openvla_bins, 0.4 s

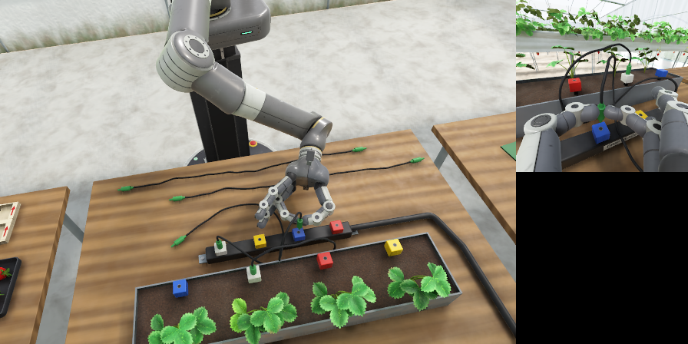R 100 122 799, -21 86 -46, -97 -14 18, 6, tips 0 -16 157, 30 93 177, 0 13 160, -30 94 177. Base. Camera 1621, -5 -63 -78

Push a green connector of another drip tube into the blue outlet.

128 134 137 128 128 128 0 128 128 128 128 129 128 128 128 128 128 129 127 128 128 128
